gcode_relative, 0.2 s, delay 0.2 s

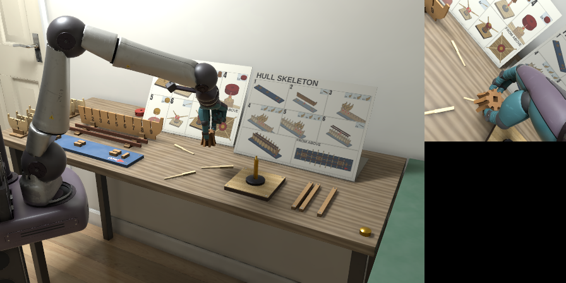R 540 -28 936, 0 0 -100, 62 79 0, 33, tips 15 22 124, 24 70 125, 6 70 125, -10 41 57, -22 42 51. Base. Camera 27 -1144 1439, 39 83 -40, 90 -43 -1

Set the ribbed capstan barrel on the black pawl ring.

G91 G1 X25.0 Y-37.2 Z3.6 A0.1 B0.1 C1.4 S18.0
M100 (ring) 0.1 1.8 -0.8
